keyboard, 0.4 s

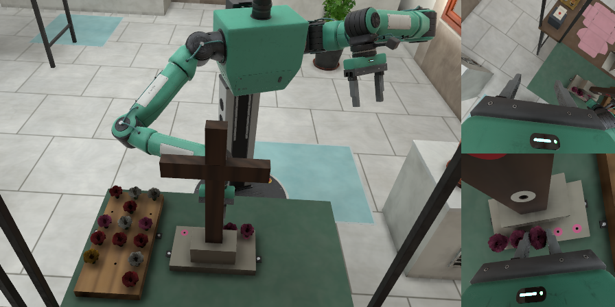R -10 949 768, -2 91 -42, -100 0 5, 33. L 409 543 888, 20 87 -46, -92 0 -39, 72. Base. Camera 1845, 3 65 76, 100 -4 0

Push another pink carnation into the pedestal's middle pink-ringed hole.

R> a1 f12 x8
